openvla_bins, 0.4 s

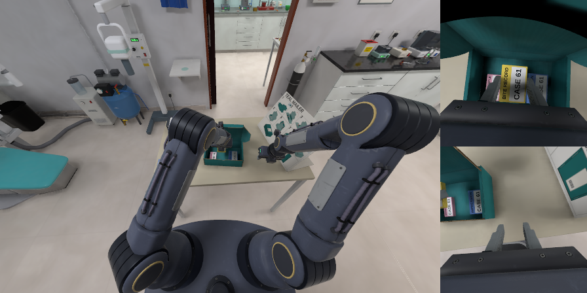R 227 60 774, -12 31 94, 99 12 8, 36. L 11 -2 875, 3 20 98, 100 5 -4, 49. Base. Head 0 52. Camera 791, 0 -62 -78

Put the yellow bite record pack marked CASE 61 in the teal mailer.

128 128 128 128 128 128 84 129 137 154 128 129 130 106 128 128 128 128 128
